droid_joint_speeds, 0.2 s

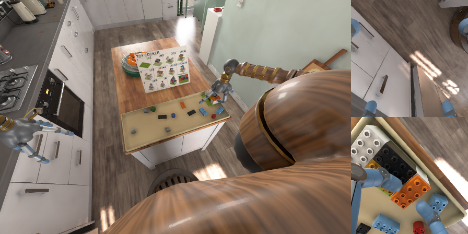R joints 89 84 -107 109 -102 75 24, 518 -574 60, 2 0 -100, -100 4 -2, 39, tips 0 -30 163, 146 0 158, 0 29 163, -144 0 160. L joints 75 106 -112 110 99 -64 119, 579 503 163, 0 0 -100, 0 -100 0, 195, tips 0 110 179, 110 0 179, 0 -110 179, -110 0 179. Torso joints 435. Camera 98 -29 765, 48 -22 -85, -42 -91 0

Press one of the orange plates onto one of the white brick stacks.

[0.01, 0.01, 0.01, 0.02, 0.01, 0.01, 0.01, 0.80, 0.000, 0.000, 0.000, 0.000, 0.000, 0.000, 0.000, 0.000, 0.000, 0.005, 0.000, 0.006, 0.00, 0.00, 0.00, 0.00, 0.00, 0.00, 0.00, 0.00, 0.000, 0.000, 0.000, 0.000, 0.000, 0.000, 0.000, 0.000, 0.000, 0.000, 0.000, 0.000, 0.000]
